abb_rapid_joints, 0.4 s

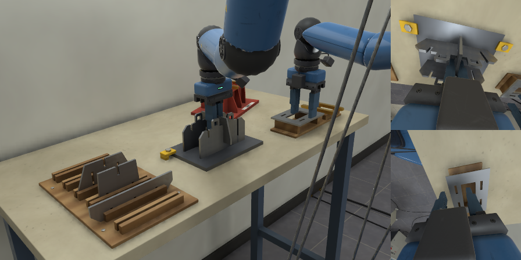R joints 16 -11 107 0 -96 -106, 359 -293 68, 0 0 -100, 100 0 0, 48. L joints -33 19 71 0 -91 34, 471 -42 68, -1 1 -100, 1 -100 -1, 9. Torso joints 845. Base. Camera -211 631 438, 70 -62 -37, -68 -74 -4
T_ROB_R: MoveAbsJ [15.5,-10.7,106.6,0.1,-95.7,-105.6], vmax, fine, tool0;
T_ROB_R: g_MoveTo 48.1;
T_ROB_L: MoveAbsJ [-33.4,18.9,71.3,-0.1,-90.8,33.9], vmax, fine, tool0;
T_ROB_L: g_MoveTo 9.1;
Set_torso [845.0];
Set_base [0.0,0.0,0.0];

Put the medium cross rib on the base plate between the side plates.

T_ROB_L: MoveAbsJ [-33.4,19.1,67.6,0.0,-87.1,33.9], vmax, fine, tool0;
T_ROB_L: g_MoveTo 0.3;
Set_base [0.1,0.1,0.0];
